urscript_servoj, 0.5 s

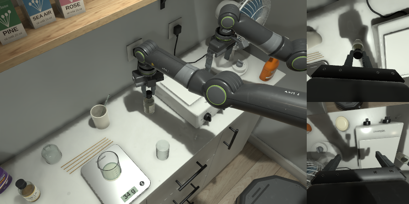R joints 67 -21 52 -1 -115 32, 603 85 192, 0 0 -100, 0 100 0, 110. L joints 68 23 22 17 -92 151, 718 357 120, 0 0 -100, -36 -93 0, 25. Torso joints 776. Camera 196 775 868, 49 -41 -77, -66 -75 -1
servoj([1.1738, -0.3643, 0.9079, -0.0170, -2.0105, 0.5544]) # right
rq_move(0) # right
servoj([1.1880, 0.3978, 0.3778, 0.2980, -1.5970, 2.6398]) # left
rq_move(196) # left
set_torso([0.776])

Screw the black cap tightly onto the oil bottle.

servoj([1.1755, -0.3636, 0.9053, -0.0157, -2.0096, 0.5548]) # right
servoj([1.1914, 0.3978, 0.3697, 0.2987, -1.5932, 2.6383]) # left
rq_move(218) # left
